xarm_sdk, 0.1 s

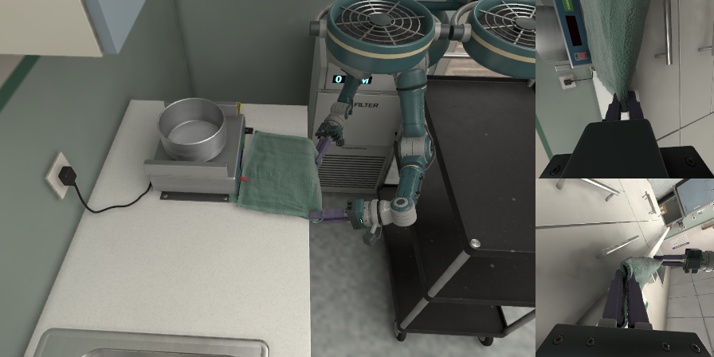R 228 249 853, 39 91 -13, -75 40 52, 6. L 243 509 915, 91 -12 -40, -39 6 -92, 10. Camera 337 1072 1796, 4 -62 -79, -100 -5 0
right.set_servo_cartesian([228.0, 248.6, 852.6, 104.4, 57.2, 168.9])
right.set_gripper_position(64)
left.set_servo_cartesian([242.8, 509.0, 914.8, -113.5, 0.3, -98.0])
left.set_gripper_position(108)

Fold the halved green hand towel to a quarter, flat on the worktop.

right.set_servo_cartesian([224.2, 246.3, 850.7, 104.2, 55.7, 169.3])
right.set_gripper_position(74)
left.set_servo_cartesian([232.9, 508.5, 912.0, -114.4, 0.1, -97.9])
left.set_gripper_position(71)
